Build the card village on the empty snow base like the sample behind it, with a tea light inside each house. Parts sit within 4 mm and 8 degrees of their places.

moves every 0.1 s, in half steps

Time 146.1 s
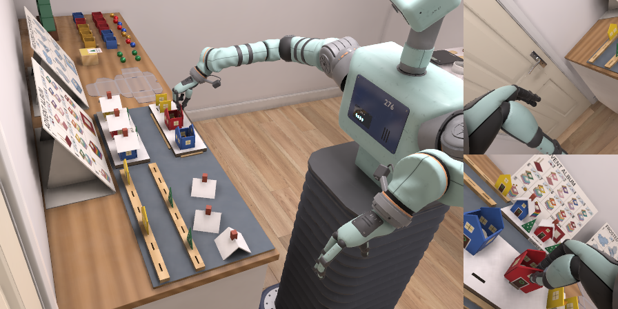C537 R471688559492600498406491468000t513535605i514546606m506537555e565641594 L562641361500600500591500542080t513510603i518411604m503410605e654594346

R502506500
R502502498
hold
hold
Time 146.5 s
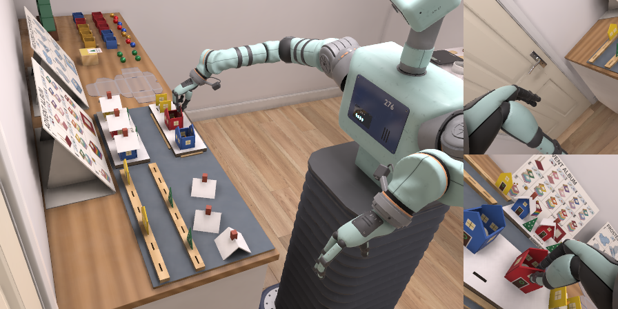C537 R471690559492600498406491468000t513535605i514546606m506537555e565642594 L562641361500600500591500542080t513510603i518411604m503410605e654594346

Rt501507498i501493498
Rt500503499i500497499
Rt500499500i500500499
Ri500501500
Rt500498500i500502500
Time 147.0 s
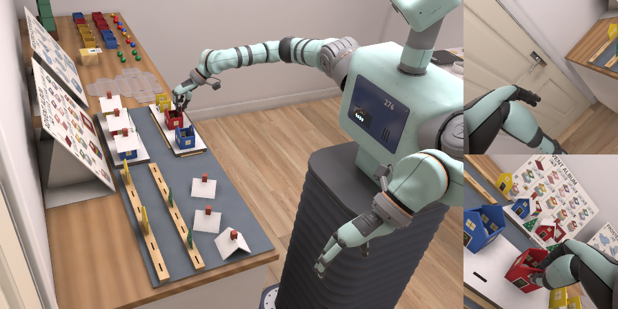C537 R471690559492600498406491468000t512533605i513547606m506537555e565642594 L562641361500600500591500542080t513510603i518411604m503410605e654594346

Rt501498500i500502500
Rt500495500i499504500
Rt500493500i499505500m500501503
Rt500495500m500500504
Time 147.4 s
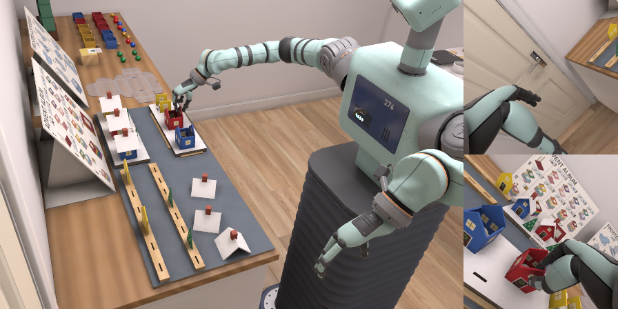C537 R471690559492600498406491468004t513528605i513551606m506537556e565642594 L562641361500600500591500542080t513510603i518411604m503410605e654594346

hold
hold
Rm499500502
hold
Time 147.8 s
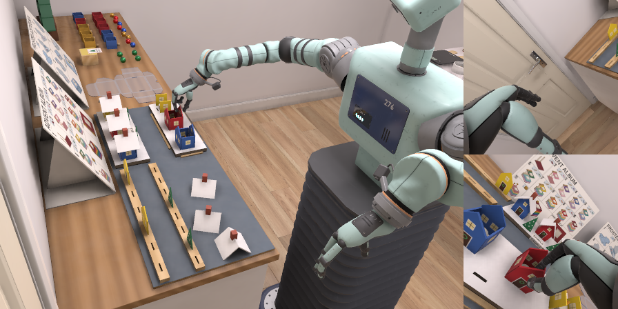C537 R471690559492600498406491468006t513526605i513553606m505537559e565642594 L562641361500600500591500542080t513510603i518411604m503410605e654594346

R502486500m500500502
R502472500m500500502
R502454500
R502442496
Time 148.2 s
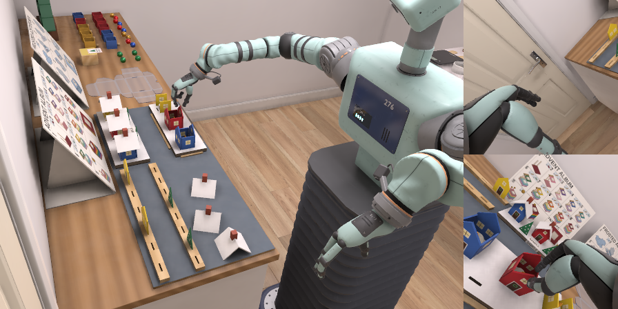C537 R471685559491600498406491468006t513526605i513553606m505537561e564638595 L562641361500600500591500542080t513510603i518411604m503410605e654594346

R501440476m500500501
R500444454e478474497
R497452428e464482488
R494462408e451486480
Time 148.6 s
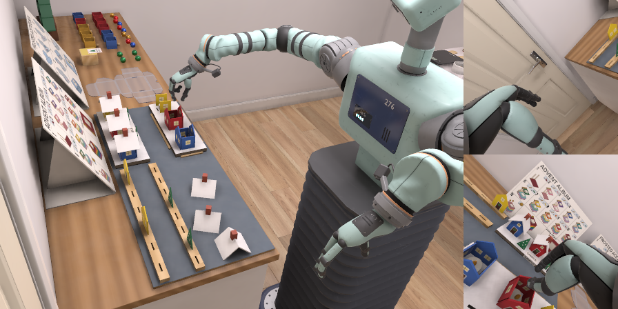C537 R470674549492600498406491468006t513526605i513553606m505537562e559632594 L562641361500600500591500542080t513510603i518411604m503410605e654594346

R494470400e445492474
R494476396e439502465
R494480396e436516455
R494484396498500500500e436528447
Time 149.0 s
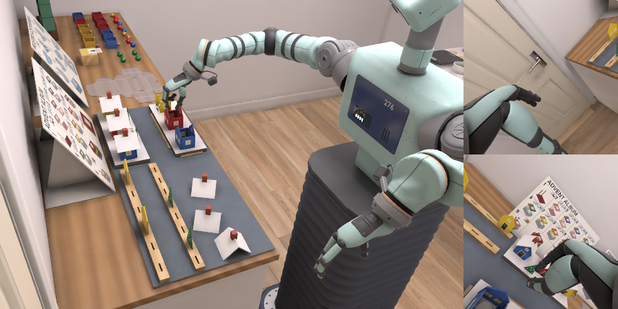C537 R468669526492600499405492469006t513526605i513553606m505537562e546633587 L562641361500600500591500542080t513510603i518411604m503410605e654594346

R495488394e437534439
R495490394498500500500e439538431
R495492394
R495494394
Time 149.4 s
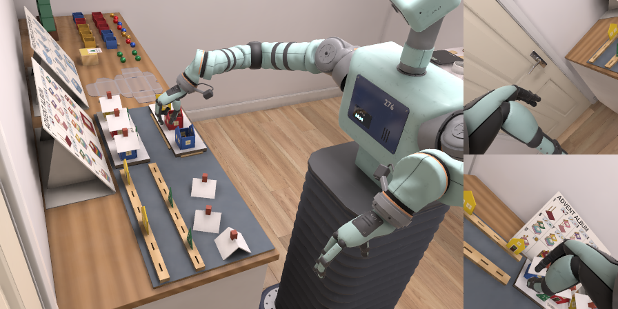C537 R466667500492600498405492469006t513526605i513553606m505537562e532640572 L562641361500600500591500542080t513510603i518411604m503410605e654594346

R497496394
R494498396
R494500396498500500500
R494502396
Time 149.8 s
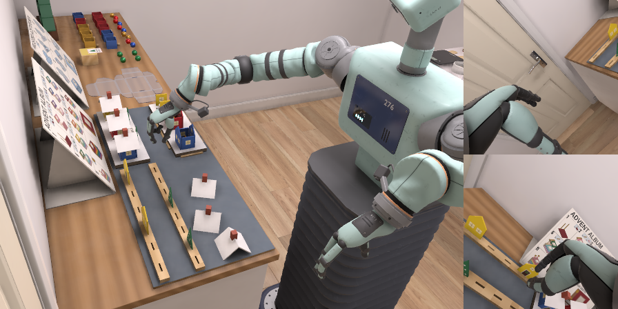C537 R464668476493600498405492469006t513526605i513553606m505537562e522645552 L562641361500600500591500542080t513510603i518411604m503410605e654594346

R494506396
R496508396
R494512398
R494518400498502500500
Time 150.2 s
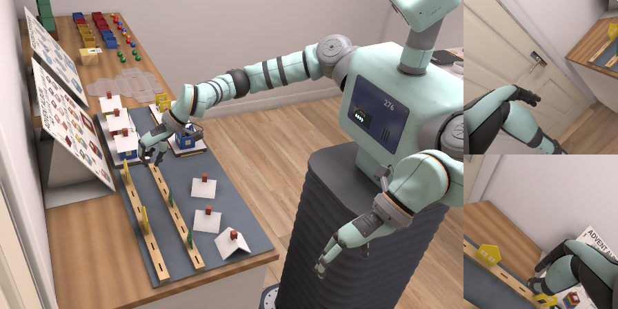C537 R463670456493600498405492469006t513526605i513553606m505537562e517646531 L562641361500600500591500542080t513510603i518411604m503410605e654594346

R496524404
R496530412
R495540432
R496550458
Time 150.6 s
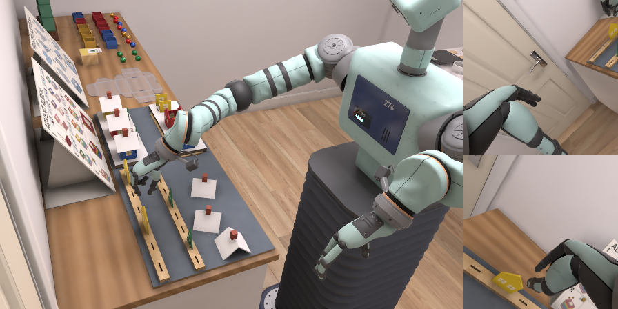C537 R461679435493600498405493470006t513526605i513553606m505537562e518646512 L562641360500600500591500542080t513510603i518411604m503410605e654594346

R499554482
R500554498
R502544504
R500528506
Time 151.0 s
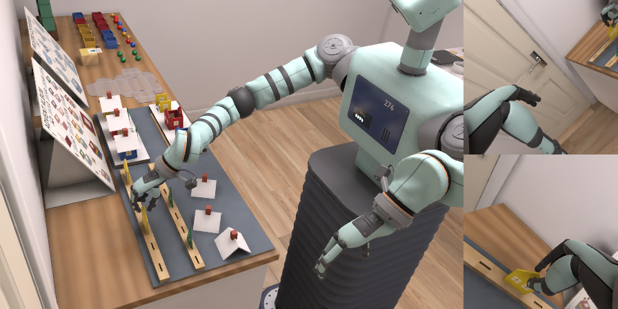C537 R461690433493600497405492470006t513526605i513553606m505537562e520650508 L562641361500600500591500542080t513510603i518411604m503410605e654594346

R500512504
R502504502
hold
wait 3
R500496504
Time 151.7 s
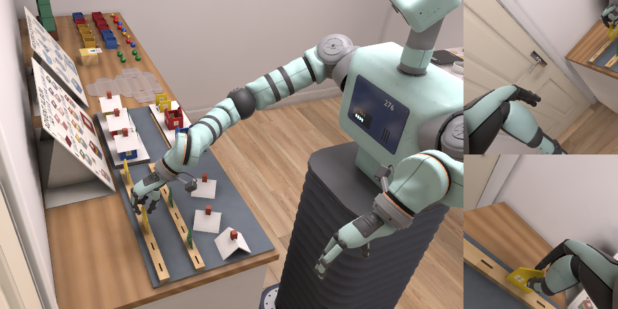C537 R461691433493600497405492470006t513526605i513553606m505537562e521651508 L562641360500600500591500542080t513510603i518411604m503410605e654594346

R500496506
hold
R502498504
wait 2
Rt500506500i501494500
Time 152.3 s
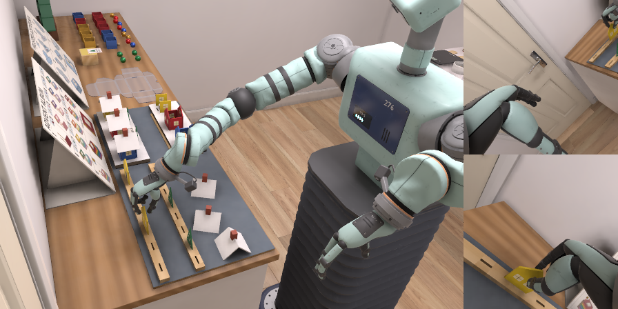C537 R461691433493600497405492470006t513526605i513553606m505537562e521651509 L562641360500600500591500542080t513510603i518411604m503410605e654594346

hold
Rt500506500i501493500
Rt500506499i501493499
R502492502t500503499i500496499
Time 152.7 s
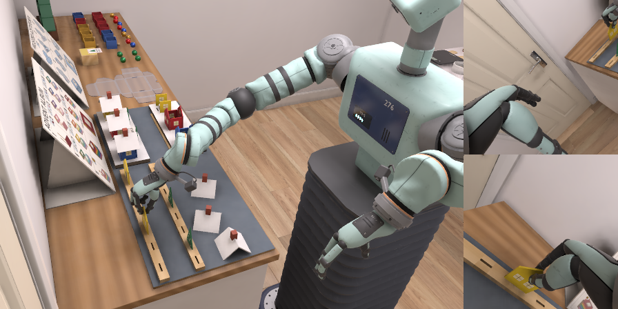C537 R461691433493600497405492470000t513532605i514546606m505537562e521651509 L562641360500600500591500542080t513510603i518411604m503410605e654594346

R502480502t500507497i501493497m500500499
R500466506t500508497i501493497m500500497
R499458514t501508498
R499458530m500500497e487484527
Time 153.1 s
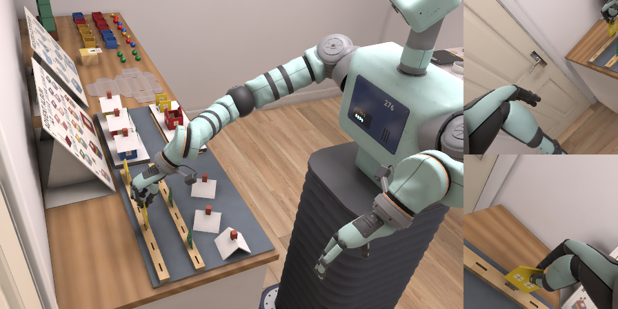C537 R461685434493600497405492470000t513534604i514545605m505537560e519649510 L562641360500600500591500542080t513510603i518411604m503410605e654594346

R496462554m500500497
R493468578
R490476596
R488480604m500500498
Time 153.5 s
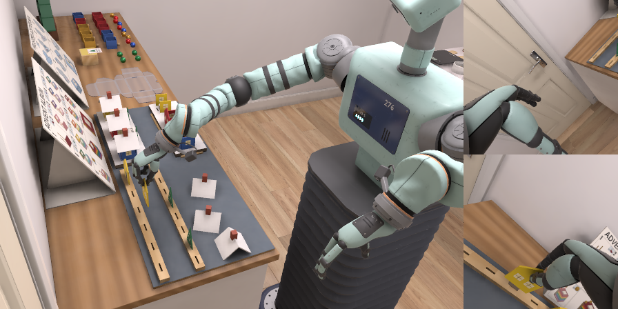C537 R459679447492600497405492470000t513534605i514545605m505537557e518648525 L562641360500600500591500542080t513510603i518411604m503410605e654593346

R487484606
R489486606
R489488606
R487490606
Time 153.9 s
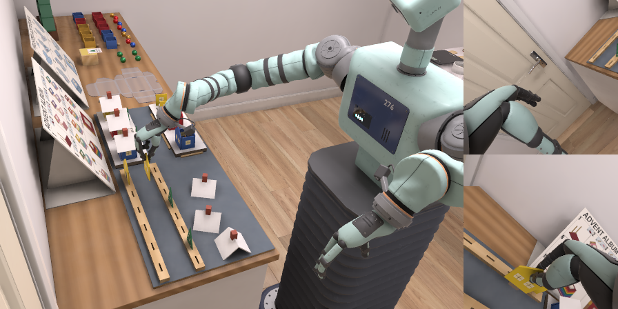C537 R457676470492600497405492470000t513534605i514545605m505537555e520647544 L562641361500600500591500542080t513510603i518411604m503410605e654593346

R487492606
R489494606
R489494606
R489496606
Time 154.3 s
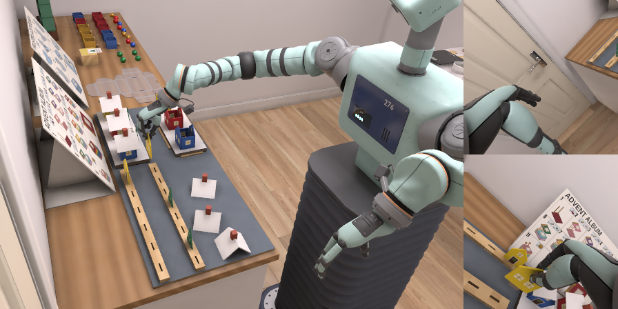C537 R454675496493600497405492470000t513534605i514545605m505537555e526643562 L562641361500600500591500542080t513510603i518411604m503410605e654594346

R490496604
R488496604
R487496606
R489498606
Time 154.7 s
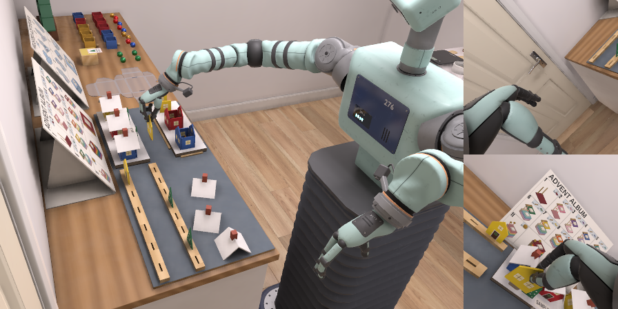C537 R451675519493600497405492470000t513534605i514545605m505537555e534638574 L562641361500600500591500542080t513510603i518411604m503410605e654594346

R490498604
R490500604
R490502604
R490502604
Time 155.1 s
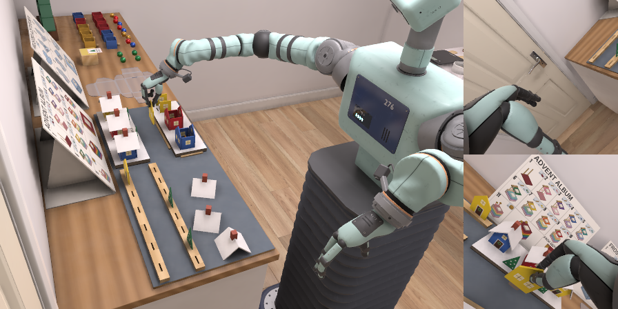C537 R448676542493600497405492470000t513534605i514545605m505537555e540633582 L562641361500600500591500542080t513510603i518411604m503410605e654594346

R490502604
R490504602
R490508600
R492510594
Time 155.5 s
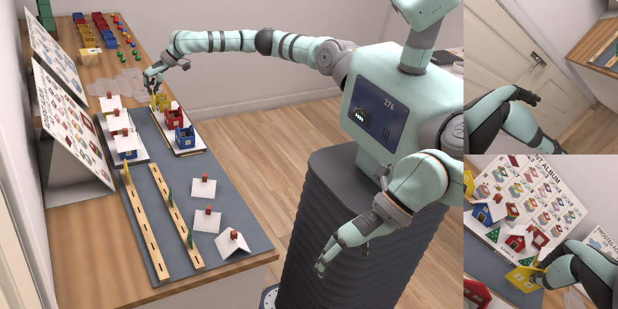C537 R446677565493600496405492470000t513534605i514545605m505537555e543633584 L562641361500600500591500542080t513510603i518411604m503410605e654594346

R493512582
R495516564
R502522546
R509524528
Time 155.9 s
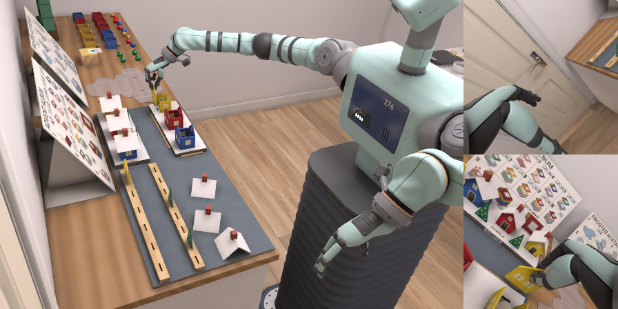C537 R445682580493600496405492470000t513534605i514545605m505537555e542636583 L562641361500600500591500542080t513510603i518411604m503410605e654594346

R509522514
R508516504
R506506500
hold
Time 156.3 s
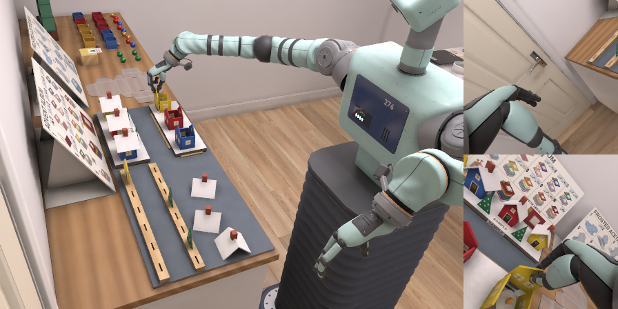C537 R446686582493600497405492470000t513534605i514545605m505537555e542638582 L562641361500600500591500542080t513510603i518411604m503410605e654594346

hold
hold
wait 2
R504494496
hold
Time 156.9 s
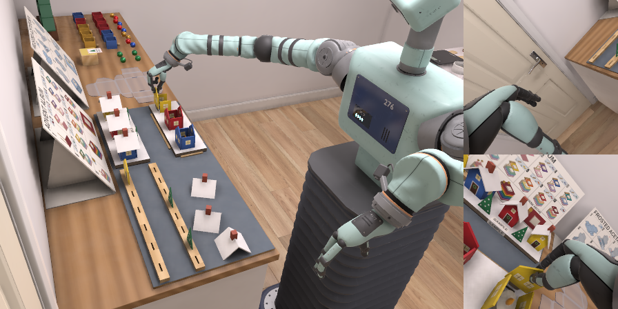C537 R446686581493600497405492470000t513534605i514545605m505537555e543638583 L562641361500600500591500542080t513510603i518411604m503410605e654594346

hold
hold
R504498500500498500500
R508498502500496500500
R508500502
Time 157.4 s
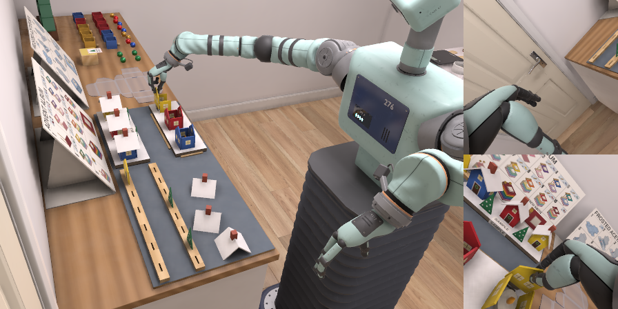C537 R447686582493600497405492468000t513534605i514545605m505537555e543638583 L562641361500600500591500542080t513510603i518411604m503410605e654594346

R506500500
R504502498500500502500
R502502498
R502504500
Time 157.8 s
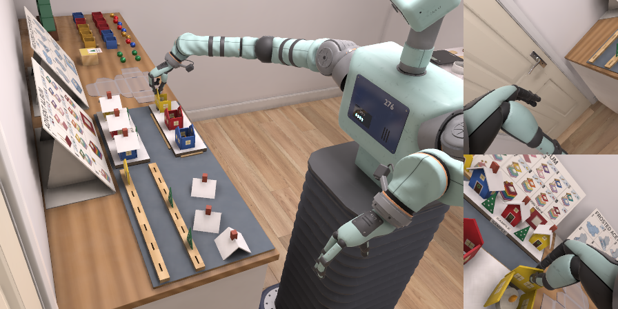C537 R447687582492600497406492468000t513534605i514545605m505537555e544639583 L562641361500600500591500542080t513510603i518411604m503410605e654594346

R502506500
R502508500
R502508498
R502508498
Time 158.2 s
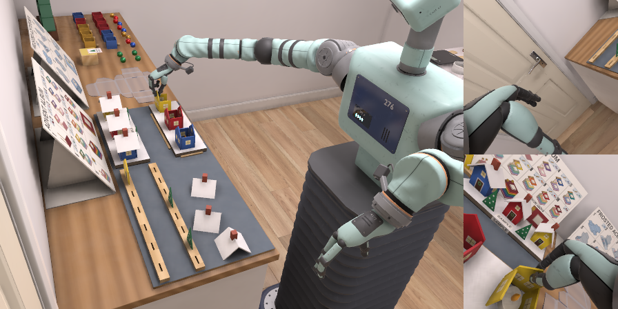C537 R447690582492600497406492468000t513534605i514545605m505537555e543640582 L562641361500600500591500542080t513510603i518411604m503410605e654594346

hold
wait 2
Rt501504499i501496499m500500499
Rt500501500i500499500m500500499
Rt500499500i500501500m500500501
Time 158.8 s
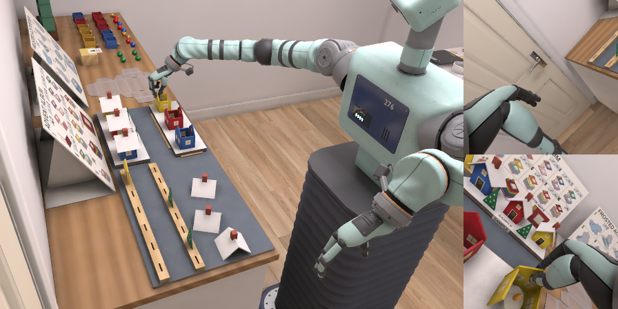C537 R447690582492600497406492468000t513534605i514546606m505537555e543641582 L562641361500600500591500542080t513510603i518411604m503410605e654594346

Rt500498500i500501500m500500501
Rt500498500i500502500
Rt500497500i499503500
Rt500494500i499506500m500500502
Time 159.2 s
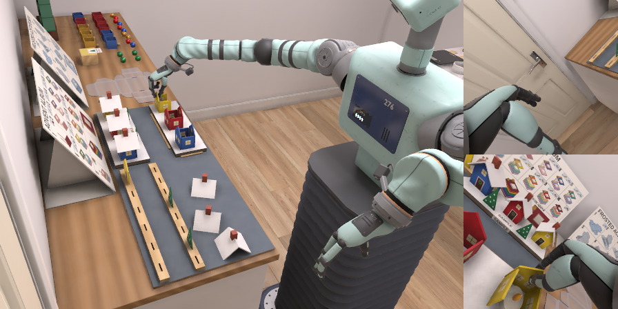C537 R447690582492600497406492468000t513532605i514548606m505537556e543641582 L562641361500600500591500542080t513510603i518411604m503410605e654594346

Ri499504500m500499503
Ri500503500m500499503
Rm500500504
Rm500499503
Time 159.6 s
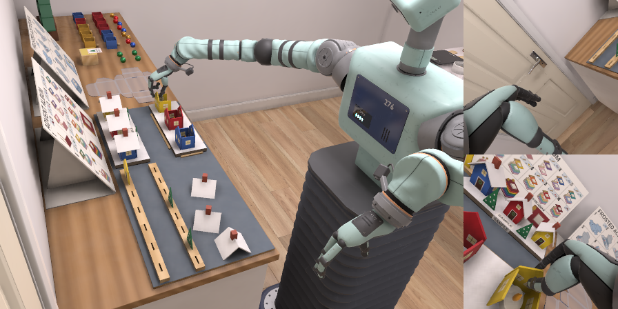C537 R447690582492600497406492468005t512526605i513552606m505536559e543641582 L562641361500600500591500542080t513510603i518411604m503410605e654594346

Rm500500502
R504492500m500500502
R504480500
R502462498
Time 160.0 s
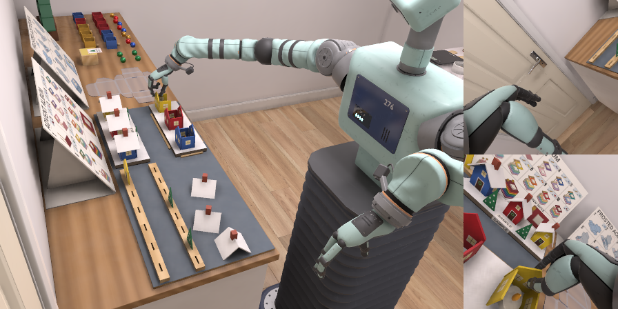C537 R447689582492600497406492468006t513526605i513552606m505536562e543640583 L562641361500600500591500542080t513510603i518411604m503410605e654594346

R502446496
R503438488
R501438466
R499444440
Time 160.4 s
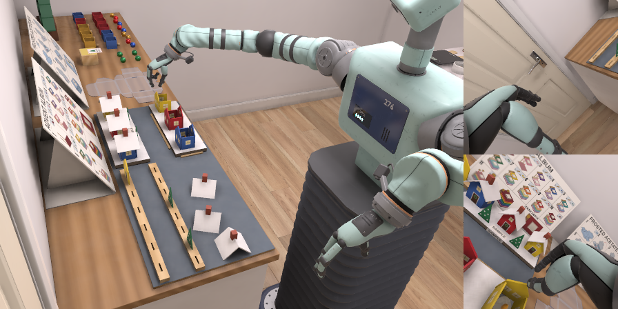C537 R447677578492600497406492468006t513526605i513552606m505536563e544633585 L562641361500600500591500542080t513510603i518411604m503410605e654594346

R496454418
R494464404
R494474396
R496480396
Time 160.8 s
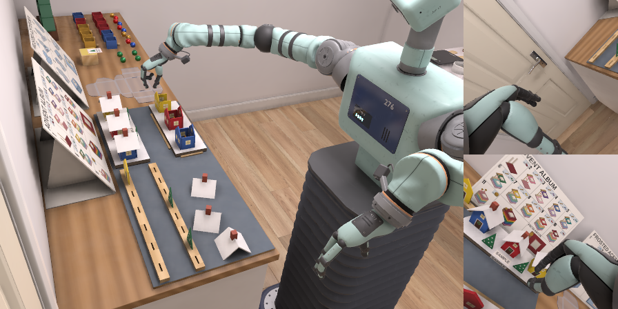C537 R445670558492600498405492468006t513526605i513552606m505536563e541629584 L562641361500600500591500542080t513510603i518411604m503410605e654594346

R497484394
R497488394
R495492394500502500500
R495496394
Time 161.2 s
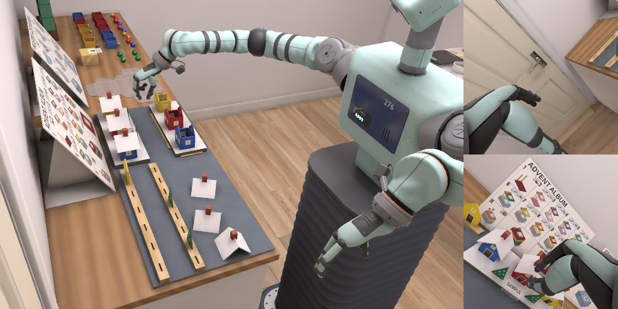C537 R443668535493600498405492469006t513526605i513552606m505536563e534631577 L562641361500600500591500542080t513510603i518411604m503410605e654594346

R495498394
R494500396
R496502396
R496506396498500500500
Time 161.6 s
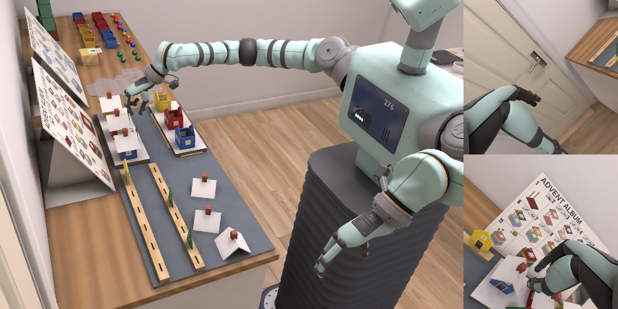C537 R442668514493600498405492469006t513526605i513552606m505536563e525636564 L562641361500600500591500542080t513510603i518411604m503410605e654594346

R494512396
R494520400
R496528406
R497538420
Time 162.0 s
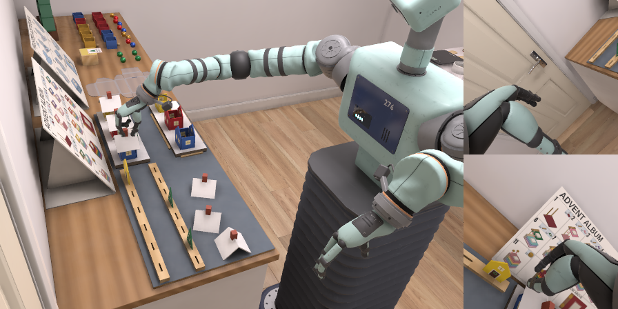C537 R440673489493600497405493469006t513526605i513552606m505536563e518640548 L562641361500600500591500542080t513510603i518411604m503410605e654594346

R498548444
R501552468
R502554490
R502548502
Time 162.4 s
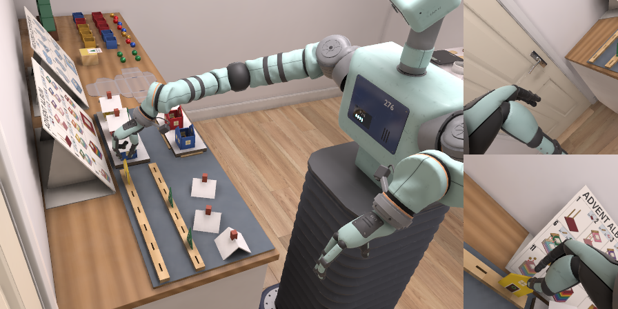C537 R439685480493600497405493469006t513526605i513552606m505536563e518646540 L562641360500600500591500542080t513510603i518411604m503410605e654593346

R502534502500500500500
R502520502
hold
hold
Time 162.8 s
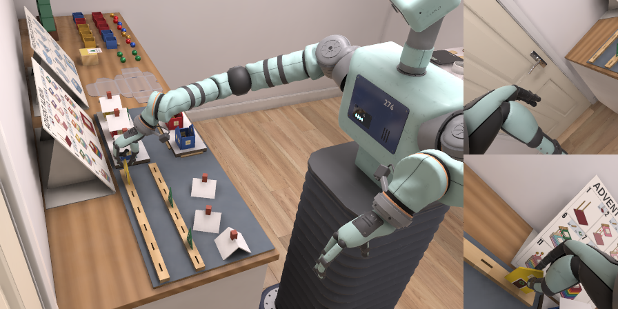C537 R439691480493600498405493469006t513526605i513552606m505536563e519648539 L562641361500600500591500542080t513510603i518411604m503410605e654594346

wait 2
R502498502
Rt500506500i500494500
hold
Rt500507500i501493500
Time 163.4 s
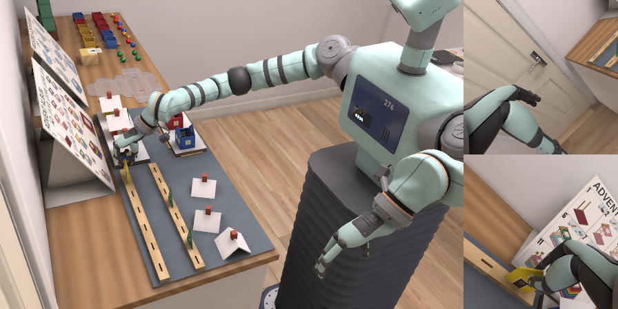C537 R439691480493600498405493469000t513530605i513549606m505536563e519648539 L562641361500600500591500542080t513510603i518411604m503410605e654594346

Rt500506499i501493499
R502490502t500503499i500496499
R502478502t501507498i501493498m500500498
R502460502t501508497i501492497m500500497
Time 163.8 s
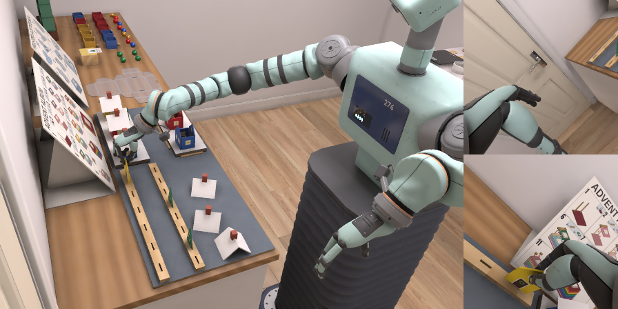C537 R439690480493600498405493469000t512533605i514545606m505536563e519647539 L562641361500600500591500542080t513510603i518411604m503410605e654594346

R504440506
R505426520t501508497m500500497
R510418542m500500497
R513422565
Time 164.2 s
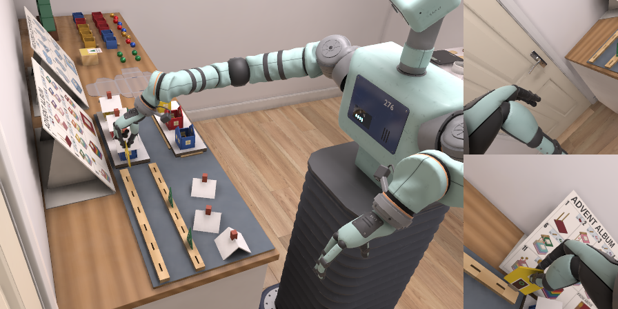C537 R440674485493600498405492469000t513534604i514545606m505536558e518642545 L562641360500600500591500542080t513510603i518411604m503410605e654593346

R516434583m500500497
R520448597
R522460605e532466583
R521470607t501507498m500501498
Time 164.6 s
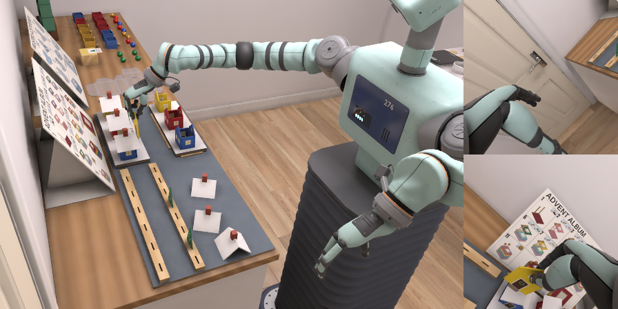C537 R444663504493600497405492469000t513534604i514545606m505536556e523635562 L562641361500600500591500542080t513510603i518411604m503410605e654594346

R521478607
R521484609
R523488609
R523492609
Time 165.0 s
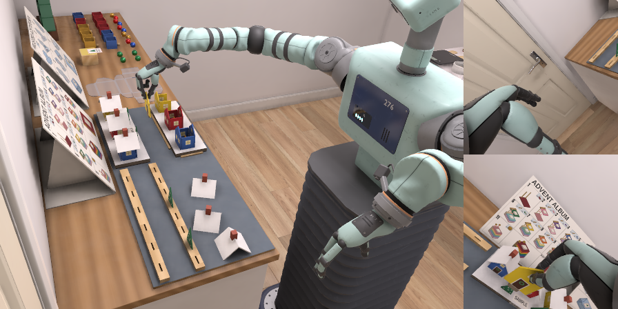C537 R449660528493600497405492469000t513534604i514545606m505537554e534627579 L562641361500600500591500542080t513510603i518411604m503410605e654594346

R521496607
R521500607
R523504607
R523510607
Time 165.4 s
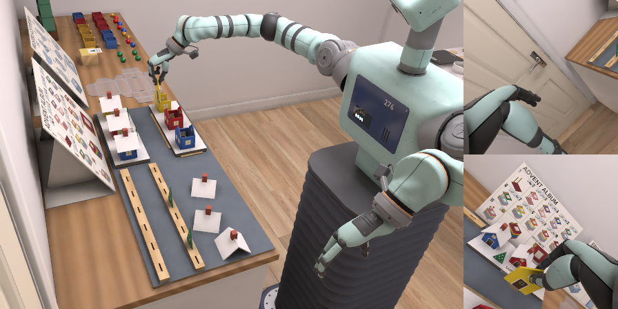C537 R454660552493600497405492469000t513534604i514545606m505538554e546619589 L562641361500600500591500542080t513510603i518411604m503410605e654594346

R524516605e541498526
R522524603e539514522
R522536601
R520546591
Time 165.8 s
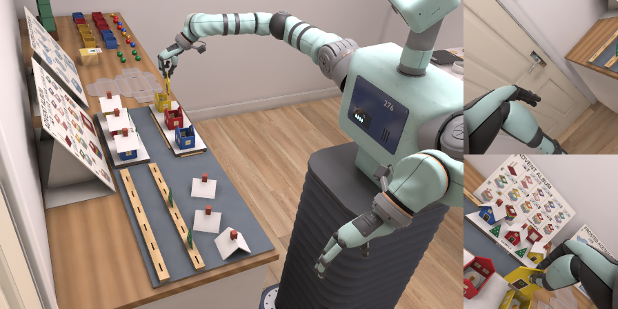C537 R458666575493600497405492469000t513534604i514545606m505538554e555622594 L562641361500600500591500542080t513510603i518411604m503410605e654594346

R517554575
R512562555
R503558528
R498550508
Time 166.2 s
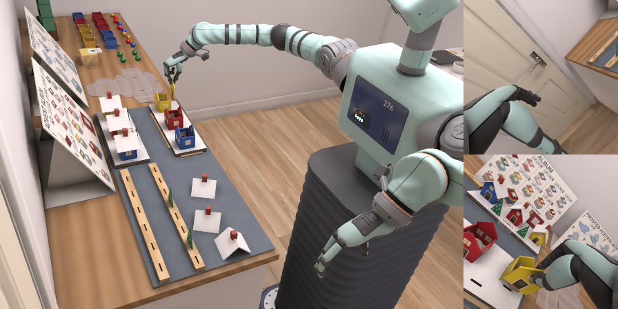C537 R460680587493600497405492469000t513534604i514545606m505538554e557632593 L562641361500600500591500542080t513510603i518411604m503410605e654594346

R494534498
R496518496
R500506496
hold
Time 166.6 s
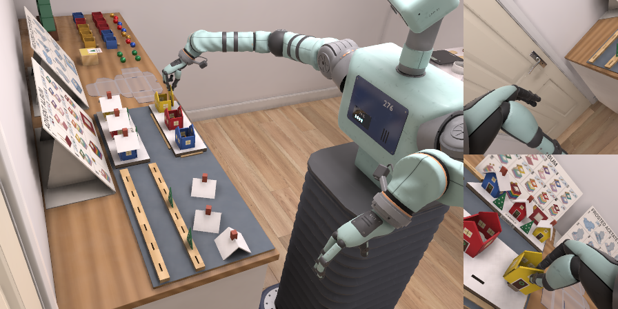C537 R459685587493600497405493469000t513534604i514545606m505538554e555636592 L562641361500600500591500542080t513510603i518411604m503410605e654594346

hold
R502496500
R500498500500500502500
R500498498498498506500
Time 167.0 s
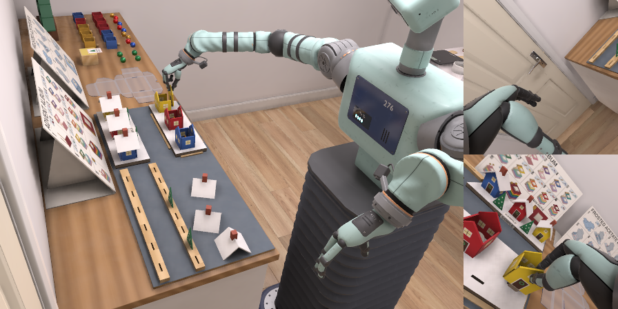C537 R459686587493600497405492469000t513534604i514545606m505538554e555636592 L562641361500600500591500542080t513510603i518411604m503410605e654594346

R500498498498496508500
R502500498500498506500
R502502500
R502502500
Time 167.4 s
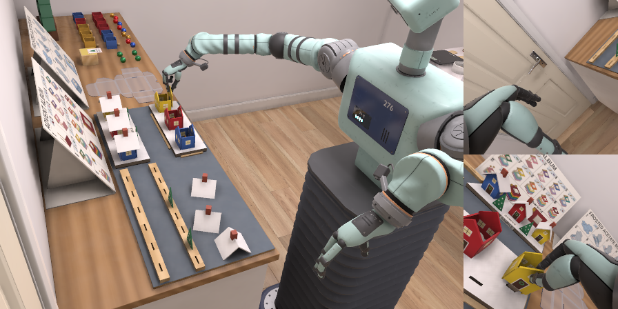C537 R458686587489599497406488468000t513534604i514545606m505538554e556638592 L562641361500600500591500542080t513510603i518411604m503410605e654594346

R502504498
R502506498
R502506500
R502506500
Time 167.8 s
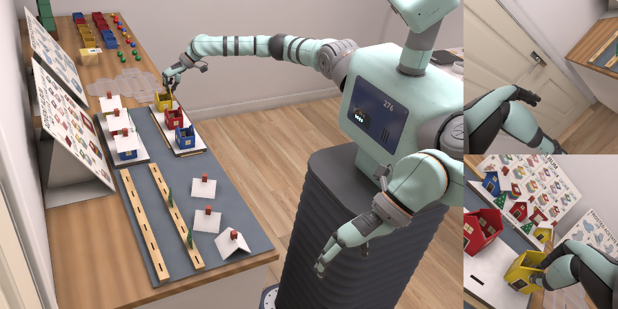C537 R458688587489599497406488468000t513534604i514545606m505538554e556639591 L562641361500600500591500542080t513510603i518411604m503410605e654594346

R504508500
R504506500
hold
hold
